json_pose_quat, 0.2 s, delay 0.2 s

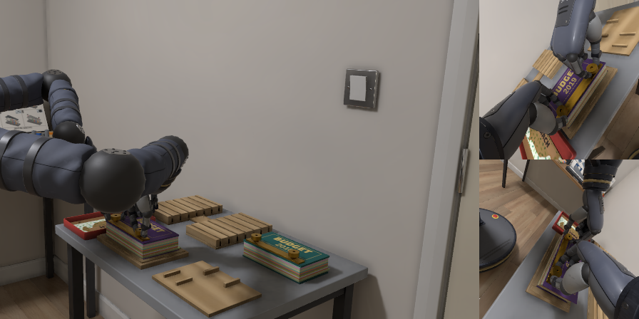R 471 -111 75, 0 -1 -100, -18 98 -1, 9, tips 15 29 124, 16 63 125, 6 43 65, -10 40 58, -21 40 53. L 449 8 75, 0 1 -100, -97 23 0, 8, tips 15 -31 124, 16 -64 125, 7 -43 66, -9 -40 58, -21 -40 53. Base. Camera 103 -1150 482, 50 84 -21, 86 -51 4
{"right": {"position": [0.471, -0.111, 0.075], "rotation": [0.002, -0.089, 0.996, -0.006], "gripper": 0.009, "thumb": [0.015, 0.029, 0.124], "index": [0.016, 0.063, 0.125], "middle": [0.006, 0.043, 0.065], "ring": [-0.010, 0.040, 0.058], "little": [-0.021, 0.040, 0.053]}, "left": {"position": [0.449, 0.008, 0.075], "rotation": [0.000, -0.619, 0.785, 0.003], "gripper": 0.008, "thumb": [0.015, -0.031, 0.124], "index": [0.016, -0.064, 0.125], "middle": [0.007, -0.043, 0.066], "ring": [-0.009, -0.040, 0.058], "little": [-0.021, -0.040, 0.053]}, "base": [0.000, 0.000, 0.000]}

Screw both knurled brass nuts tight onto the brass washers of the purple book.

{"right": {"position": [0.470, -0.111, 0.076], "rotation": [0.002, 0.117, 0.993, 0.003], "gripper": 0.000, "thumb": [0.016, 0.034, 0.123], "index": [0.016, 0.058, 0.124], "middle": [0.006, 0.044, 0.063], "ring": [-0.010, 0.041, 0.057], "little": [-0.021, 0.040, 0.052]}, "left": {"position": [0.448, 0.007, 0.076], "rotation": [0.001, -0.441, 0.897, -0.002], "gripper": 0.000, "thumb": [0.017, -0.050, 0.117], "index": [0.018, -0.048, 0.119], "middle": [0.007, -0.044, 0.063], "ring": [-0.010, -0.042, 0.057], "little": [-0.021, -0.040, 0.052]}}
